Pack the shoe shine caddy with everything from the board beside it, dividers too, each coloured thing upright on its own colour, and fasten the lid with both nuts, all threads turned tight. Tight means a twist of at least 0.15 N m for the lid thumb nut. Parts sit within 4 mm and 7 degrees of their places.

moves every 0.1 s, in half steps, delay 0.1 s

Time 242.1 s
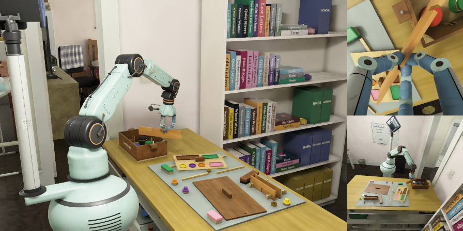C516 R483650712488599506551501586001t500490646i506505645m495505645e448555640

R420490575501536502500
R420490575502536504500
R422494572502534504500
R434512562502528504500
R450532546501522502500
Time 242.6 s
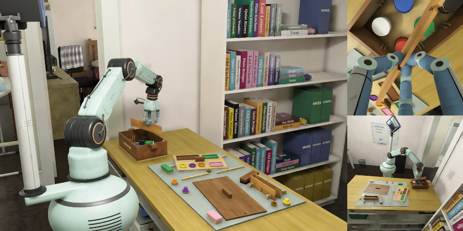C516 R462649731489599510575502567001t500490646i506505645m495505645e438562648

R473546527
R490548511503504501500
R498530501
R500510500
R500500500500500500500
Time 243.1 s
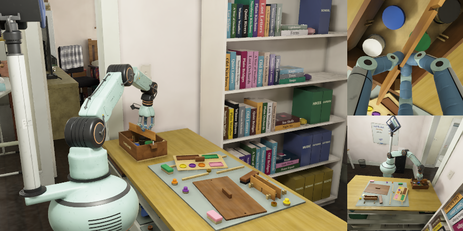C516 R458658735489599511578502562001t500490646i506505645m495505645e437567651

R500500500
hold
R501502497501502502500
R502504499
R500510500
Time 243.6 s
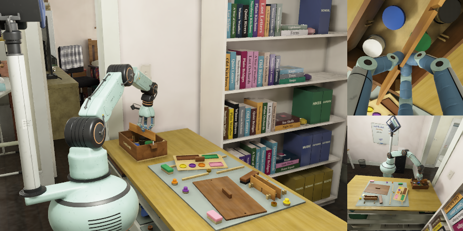C516 R458658735488599511579503561001t500490646i506505645m495505645e437567651

R500516500501500502500
R499518498501502502500
R499518498500504500500
R497516499500510500500
R497516497500514500500
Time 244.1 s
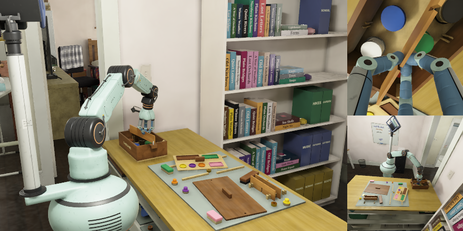C516 R458663735488599512582503557001t500490646i506505645m495505645e438568652

R496518495500518500500
R496520495500518500500
R497522497500514500500
R497524499500508500500
hold
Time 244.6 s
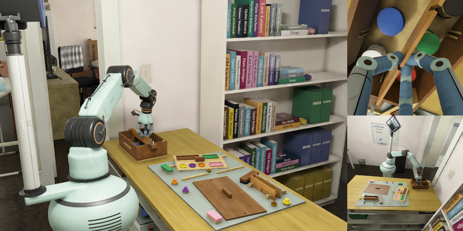C516 R457669734489599513588503547001t500490646i506505645m495505645e437569653

R500504500
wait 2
R502500499
R502504499
R500506500
R500510500
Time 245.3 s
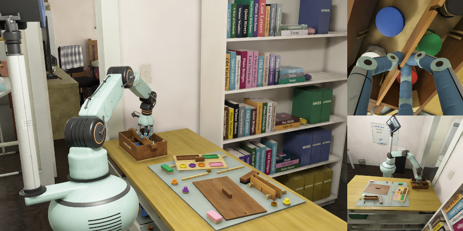C516 R457670734489599513588503547001t500490646i506505645m495505645e437570653

R500510500
R500512500
R500510500
R500512500
R500510500
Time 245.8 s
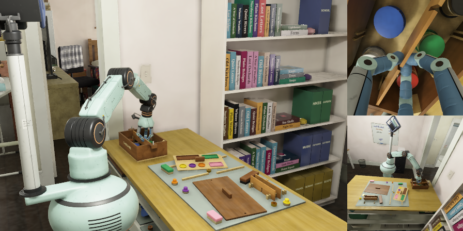C516 R457673734489599513588503547001t500490646i506505645m495505645e437571654

R500510500
R500510500
R500512500
R500512500
R500512500
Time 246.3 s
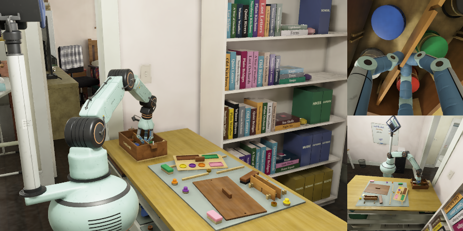C516 R457677734489599513588503547001t500490646i506505645m495505645e438573654

R500510500m520485483
R500510500
R500510500
R500510500
R500510500
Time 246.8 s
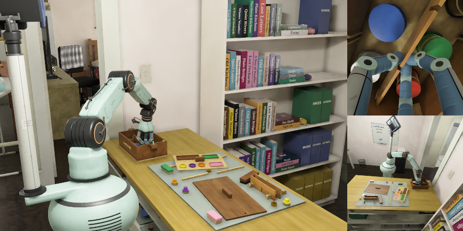C516 R457679734489599513588503547001t500490646i506505645m495505645e438575655

R500512500
R500510500
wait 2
Rt500515491i484489488m516488488
Rt500505498i494496497m506496497
Rt500499500i501500500m499500500
Rt500497500i502502500m497501500
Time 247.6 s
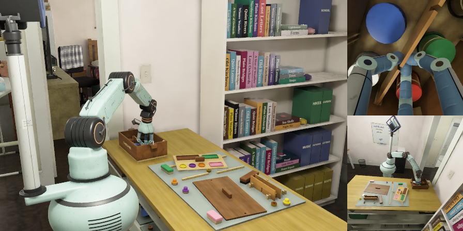C516 R457681734489599513588503547002t500489646i506505645m494505645e438576655

hold
hold
Ri501500500m499500500
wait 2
Rt500498500i502501500m498501500
hold
Rt500499500
Rt500499500i502501500m497501500
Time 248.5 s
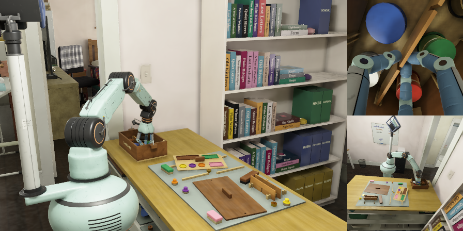C516 R457681734489599513588503547011t500485646i510508645m490507645e438576655

Ri503501501m496501501
Ri504501501
Rt500499500m497501501
Rt500499501
Ri501500501
R500484500i501500501m499500501
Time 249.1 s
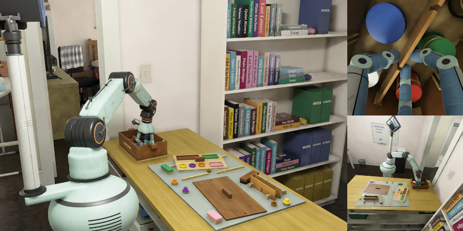C516 R457681734489599513588503547017t500483647i514509646m486509646e438576655

R502456499
R512434488499500498500t500496500i504502500m496502501
R530424474
R550438454499502498500
R565466440498502496500
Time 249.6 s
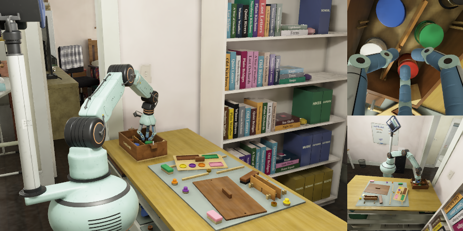C516 R463666728491599513589502546025t500479647i517510646m483510647e439564649

R575488432
R578498428498500496500
R578500428498500495500
R579502426
R577502427498502496500
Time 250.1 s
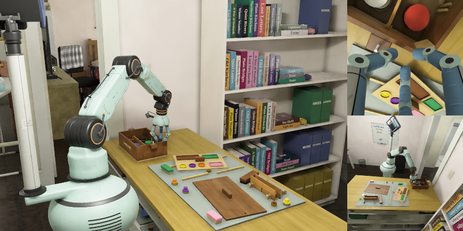C516 R484664709494599513589499546026t500479647i518511647m482511647e448555640

R577502427498502496500
R578502428498502495500
R578504428
R578502428498500496500
R579502428498500495500
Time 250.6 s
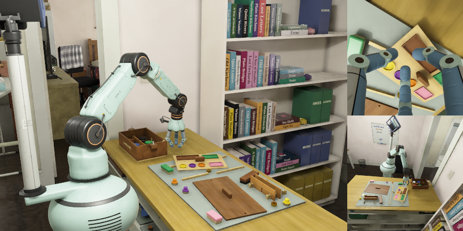C516 R505665689498599512589497545026t500479647i518511647m482511647e458552631

R579502428498502495500
R576502429498502496500
R576502429498500496500
R579502428498500495500
R578502428498502495500
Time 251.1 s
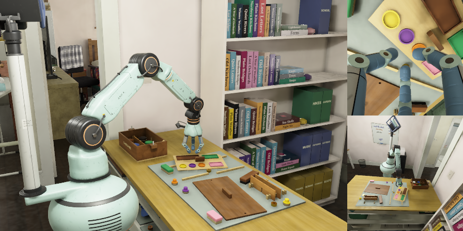C516 R527666669502599510590494544026t500479647i518511647m482511647e469552623

R578502428
R577502427498502496500
R578504428499502494500
R576502429
R578502428498500495500
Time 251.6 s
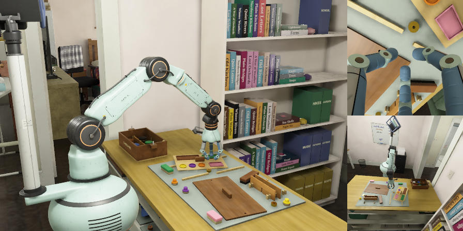C516 R548666649505599510590491543026t500479647i518511647m482511647e480556613

R578502430
R578504430498502496500
R579504426499502494500
R577502427
R578502428498500496500
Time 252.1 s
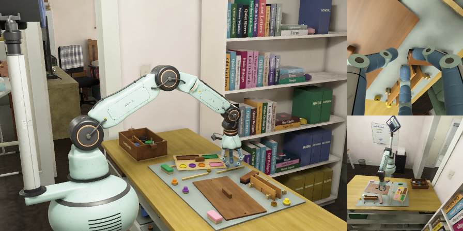C516 R569667629509599509590488542026t500479647i518511647m482511647e490564602

R578504428498502495500
R579504428
R579502428499502494500
R578504428
R571504433498500496500
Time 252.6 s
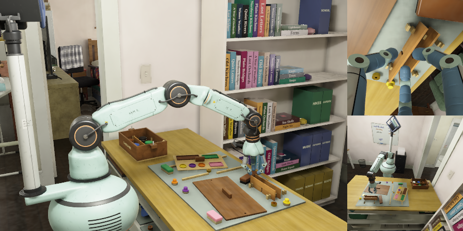C516 R593668608513599507590485541026t500479647i518511647m482511647e501580591

R560514447498500496500
R536530469
R518530486
hold
hold
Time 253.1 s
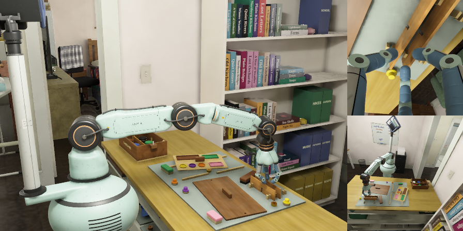C516 R599673601514599507590485541026t500479647i518511647m482511647e506597586

R501500502
hold
hold
hold
R500514500
R500528500
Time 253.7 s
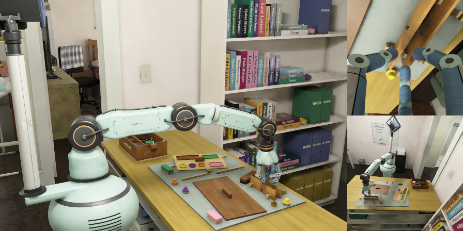C516 R600673602514599507590484541026t500479647i518511647m482511647e506597586

R502534499
R500530500
R500518500
hold
hold
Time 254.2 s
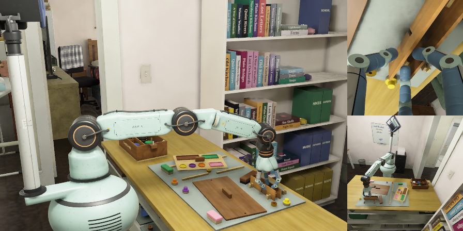C516 R600680601514599507590484541026t500479647i518511647m482511647e506602586

Rt500506500i496497500m505497500
R500500500
Rt500506500i496497500m505497500
Rt500506500i495497500m506496499
Rt500506500m506496499
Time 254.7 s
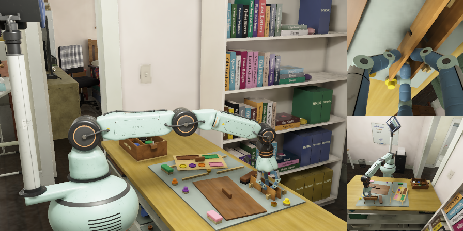C516 R600680601514599507590484541014t500486647i514508647m487508647e506602586

Rt500506500i495498500
Rt500501500i495497500m505497500
Rt500500499i495497499m506496499
Ri494496499
Ri494496499m505496499
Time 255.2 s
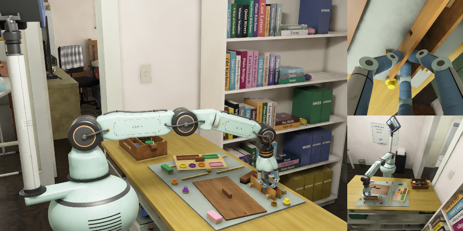C516 R600680601514599507590484541006t500487648i509506647m492506648e506602586

Rt500504498i498498498m503497498
Rt500510495i491494493m510493493
Rt500516492i484490488m518489487
Rt500520489i479488484m522487483
Ri480488486m521487484
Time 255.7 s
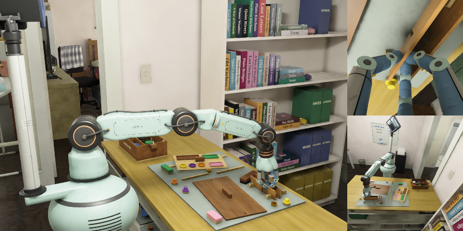C516 R600680601514599507590484541001t500488647i506504646m495504647e506602586

Rt500518490i481488485
hold
hold
R495468504499502498500
R488440512500504500500
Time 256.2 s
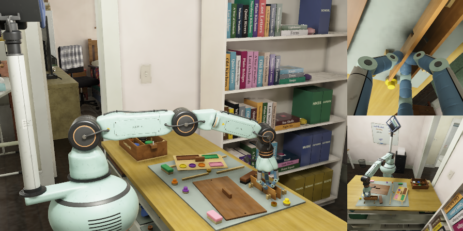C516 R599675602515599507590484541001t500489647i506504646m495504646e506598586

R463436534501508502500
R438454554502514504500
R423470567502516504500
R419482573502518504500
R415486575502518504500
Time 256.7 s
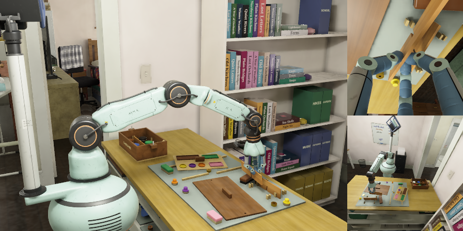C516 R584666616514599506594485529001t500489647i506504646m495504646e497571596

R417488574502518504500
R417488574502520505500
R417488574501520506500
R417488574500518504500
R417488574502518504500
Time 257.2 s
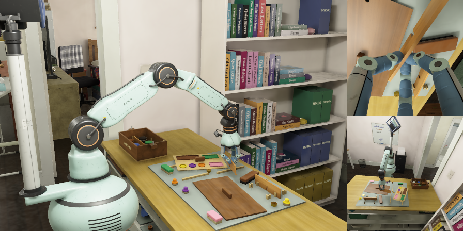C516 R561663637512599505599488512001t500489647i506504646m495504646e484557607

R419488573502518504500
R417488574502520505500
R418488576502520505500
R419488573502518504500
R417488574502518504500
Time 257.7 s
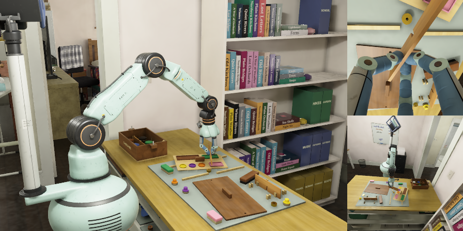C516 R538660657510599505599491493001t500489647i506504646m495504646e471549617

R419488573500518504500
R418488576500518504500
R419488573502518504500m519486485
R417488574502520504500
R419488573502520504500
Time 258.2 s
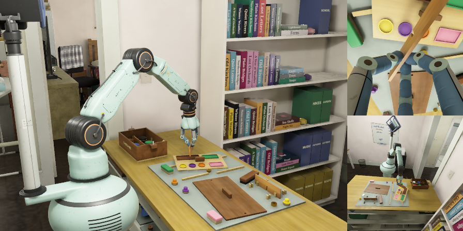C516 R516657677508600504597494476001t500489647i506504645m495504646e458546626

R420488575502518504500
R419488573502518504500
R419488573500518504500
R420488575502518504500
R418488576501520502500
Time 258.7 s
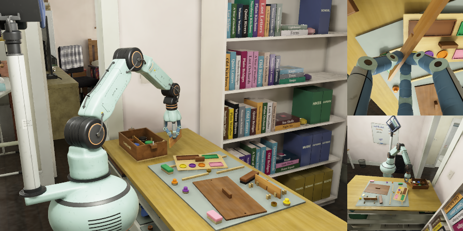C516 R493653698505600503591496459001t500489647i506504645m495504646e447547634

R419488573499520503500
R417488574500518504500
R417490574502518504500
R417488574502520504500
R419488573501520502500
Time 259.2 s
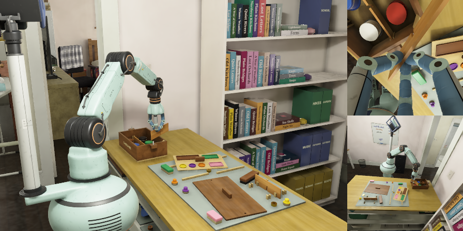C516 R471650718503600502582498443001t500489647i506504645m495504646e437553643

R418488576501518502500
R420490575502518504500
R421490572500518504500
R422494572499518503500
R433512560501516502500
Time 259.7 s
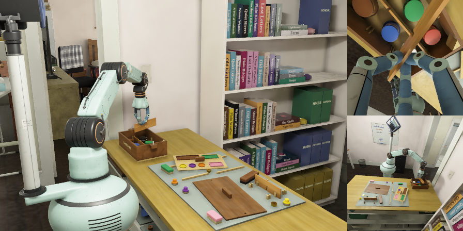C516 R449647738501600501571500430001t500489647i506504645m495504646e429568654

R447532548501512502500
R471544528501506502500
R488550512
R497532503
hold
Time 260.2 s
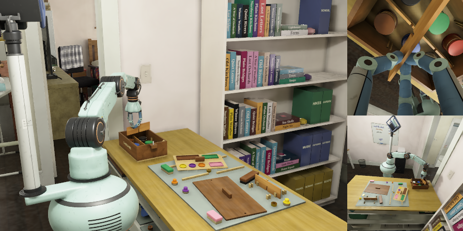C516 R441657745500600501567500426001t500489647i506504645m495504646e426582660

hold
hold
R503502501501500502500
R503506501
R502512499501500502500t500519489i481488486m519487486
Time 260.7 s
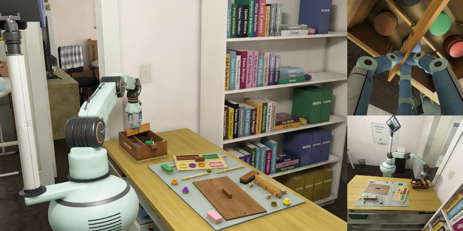C516 R441658745499600501567501426001t500489647i506504645m495504646e427582660

R500516500
R498516501500502500500
R498516501502508499500
R497516503502516499500
R495516504500522500500
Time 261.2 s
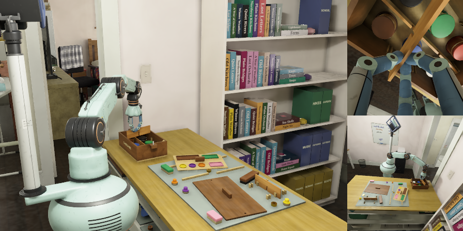C516 R441662745499600502562502422001t500489647i506504646m495504647e426583660

R496518506500524500500
R496520506500522500500
R497526503500516500500
R498532501500510500500
R500534500i480488485m518487486
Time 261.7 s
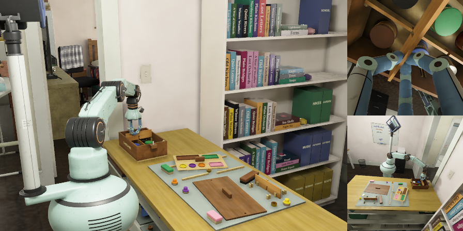C516 R440670746500600502547502412001t500489647i506504646m495504647e426589661

R500530500
R500518500
hold
hold
hold
hold
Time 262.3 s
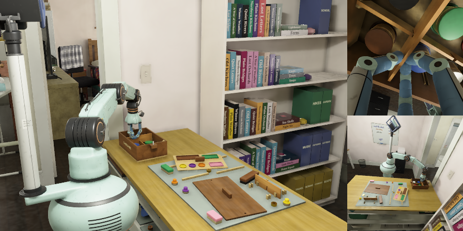C516 R440673746500600502548502412001t500489647i506504645m495504647e426591662

R503504501
R503506501498500501500
R501510502
R501510502
R500512500
R502512499
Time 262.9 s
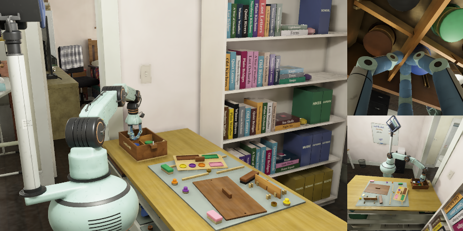C516 R440675747499600501548501412001t500489647i505504645m494504647e427594662

R502512499
R500510500
R500512500
R501512502
R501510502
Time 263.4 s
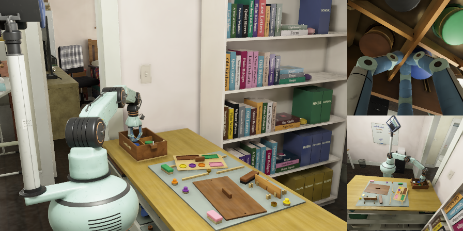C516 R440679746499600501548501412001t500489647i505504645m494504647e427596662

R500510500
R502508499
hold
hold
Rt500514492i486491490m514490491
Rt500505498i495497497m505497497
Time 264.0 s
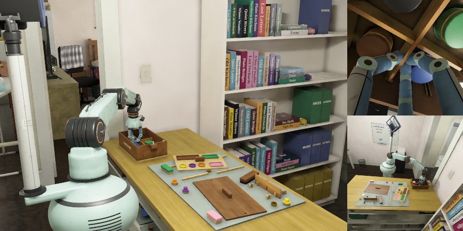C516 R440680746499600501548501412002t500488647i506505646m494505647e427597662

Rt500499500i501500500m499500500
Rt500497500i503501500m497501500
Rt500496500i504502500m496502500
hold
Rm498501500
Rt500501499i502501500m497502499
Ri502501501m497501500
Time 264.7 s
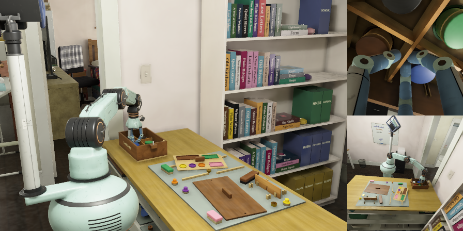C516 R440680746499600501548501412011t500484647i510507646m490507647e427597662

Rt500501500i503500501
hold
Ri502500500m499500500
hold
R500496500
R502470499
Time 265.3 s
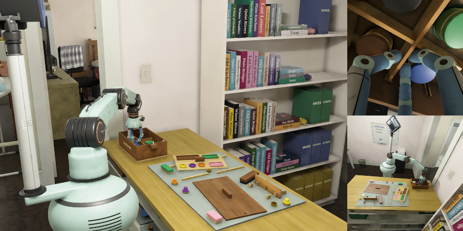C516 R440680746499600501548501412013t500485647i512507646m487508647e427597662

R506440495500498500500t500494500i506503501m495503500
R524424481502492499500
R545428463501488497500i505503500
R564454447501482497500
R579480436501478497500
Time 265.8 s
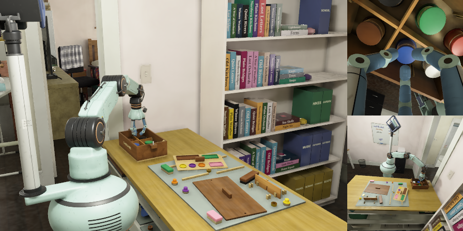C516 R452664737501600503557502418025t500479647i518510646m482510647e430576657

R587494431500476496500
R587500431498476496500
R587502431498476496500
R586502431500476496500
R587502431500476496500
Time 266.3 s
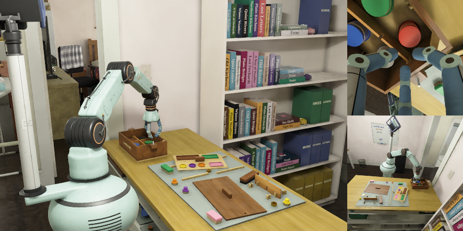C516 R473664720503600504573500431026t500479647i518511646m482510647e440561647

R584502432500476496500
R587502431499476494500
R586502431498476495500
R586502431498476496500
R586504431500476496500
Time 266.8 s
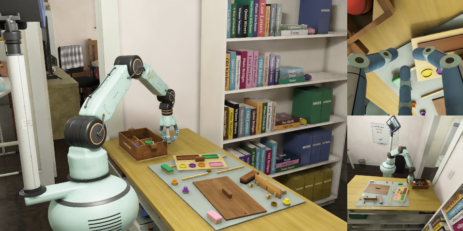C516 R497664701506600505586497450026t500479647i518511646m482510647e451555639

R586502433499478494500
R588502432499476494500
R586502431498476495500
R586502431498476495500
R586502431498476495500
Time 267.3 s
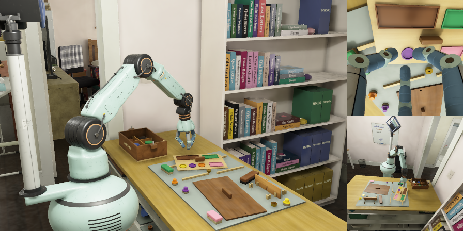C516 R520665683510599506595492470026t500479647i518511646m482510647e462553630

R587504431499476494500
R586504433500478496500
R586502433498478495500
R586502431498476495500
R587502431498476495500
